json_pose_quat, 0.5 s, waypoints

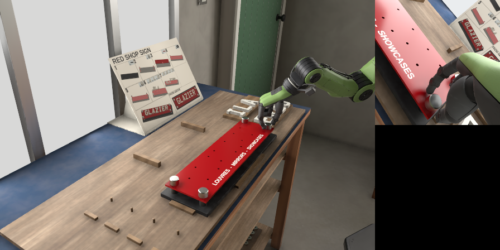R 572 -368 69, -3 -4 -100, 80 -60 0, 8, tips -1 31 124, 31 62 125, 7 45 67, -10 42 59. Base. Camera 1312 389 579, -43 -78 -45, -88 48 1
{"arm": {"position": [0.572, -0.368, 0.069], "rotation": [0.010, 0.894, 0.447, -0.024], "gripper": 0.008, "thumb": [-0.001, 0.031, 0.124], "index": [0.031, 0.062, 0.125], "middle": [0.007, 0.045, 0.067], "ring": [-0.010, 0.042, 0.059]}, "base": [0.000, 0.000, 0.000]}

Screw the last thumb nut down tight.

{"arm": {"gripper": 0.000, "thumb": [0.014, 0.043, 0.123], "index": [0.022, 0.048, 0.121], "middle": [0.007, 0.045, 0.068], "ring": [-0.010, 0.042, 0.060]}}
